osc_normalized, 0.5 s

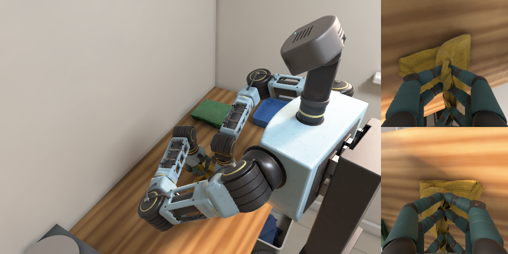R 290 16 110, 4 -18 -98, -21 96 -19, 0, tips 18 -10 128, 19 6 127, -19 8 128, -19 -8 128. L 405 36 100, -10 -26 -96, 2 -96 26, 1, tips 19 11 128, 19 -6 128, -19 -8 128, -19 8 128. Base. Camera -160 620 987, 56 -53 -63, -71 -70 -4

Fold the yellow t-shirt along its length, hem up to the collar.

[-0.068, 0.280, -0.197, -0.059, -0.016, -0.002, 1.00, 0.000, 0.000, 0.000, 0.000, 0.000, 0.000, 0.000, 0.000, 0.000, 0.000, 0.000, 0.000, -0.062, 0.259, -0.182, -0.087, -0.051, -0.051, 1.00, 0.000, 0.000, 0.000, 0.000, 0.000, 0.000, 0.000, 0.000, 0.000, 0.000, 0.000, 0.000, 0.000, 0.000, 0.000]
